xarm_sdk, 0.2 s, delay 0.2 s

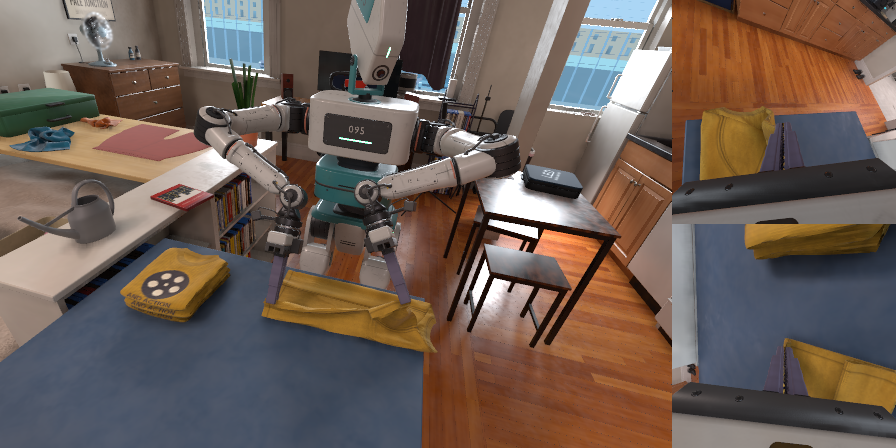R 555 -89 848, 54 1 -84, -84 -1 -54, 3. L 520 224 922, 49 51 -71, 85 -7 53, 3. Base. Camera 1120 174 1442, -84 -18 -51, -26 96 9
right.set_servo_cartesian([554.8, -88.8, 848.2, -147.3, 0.0, -89.0])
right.set_gripper_position(22)
left.set_servo_cartesian([519.6, 224.1, 921.9, 143.2, -28.0, 104.5])
left.set_gripper_position(20)
base.move(0.0, 0.0, 0.0)

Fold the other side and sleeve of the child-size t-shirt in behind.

right.set_servo_cartesian([554.3, -88.5, 847.6, -146.8, 0.0, -89.0])
right.set_gripper_position(8)
left.set_servo_cartesian([517.1, 224.4, 920.9, 142.4, -27.4, 105.0])
left.set_gripper_position(4)
base.move(0.2, 0.0, 0.0)
